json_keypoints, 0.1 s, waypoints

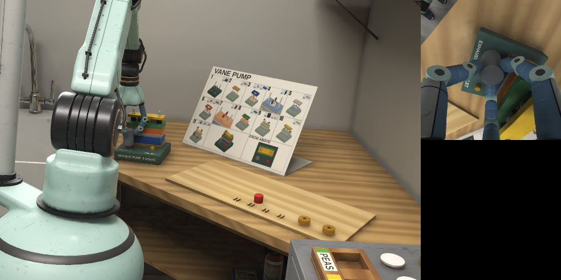R 400 338 92, 1 0 -100, 94 34 1, 26, tips 0 -20 146, 19 10 146, -17 11 146. Base. Camera -626 -762 558, 76 57 -31, 62 -78 7
{"arm": {"points": [399.1, 337.8, 212.2, 378.6, 330.2, 92.0, 421.7, 345.7, 92.4], "thumb": [0.0, -20.3, 145.9], "index": [19.3, 10.4, 146.3], "middle": [-17.2, 10.9, 146.1]}, "base": [0.0, 0.0, 0.000]}

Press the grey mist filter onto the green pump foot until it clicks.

{"arm": {"points": [399.5, 337.8, 209.9, 384.9, 332.7, 89.9, 414.6, 343.2, 89.9], "thumb": [0.0, 4.6, 131.5], "index": [-11.6, -8.0, 123.2], "middle": [13.9, -5.9, 123.4]}, "base": [0.3, 0.0, 0.001]}
